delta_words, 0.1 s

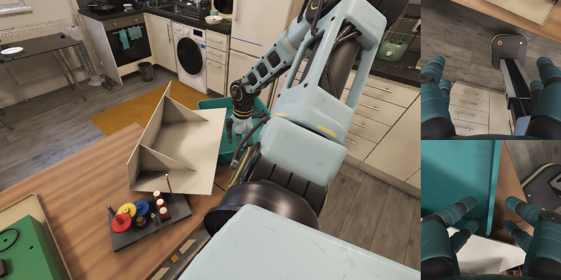R 100 507 503, 0 100 0, 33 0 -94, 36, tips 19 -26 131, 19 26 131, -19 26 131, -19 -26 131. L -347 278 -171, 0 100 0, 42 0 91, 112, tips 19 66 131, 19 -66 131, -19 -66 131, -19 66 131. Base. Head -65 44. Camera 622, 0 70 72, 100 0 0

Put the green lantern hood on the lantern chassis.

R up 3 near 2 ccw 1 close 3t499502500i500497499m500497499r500504500 L right 0 tipaway 0 B500500500
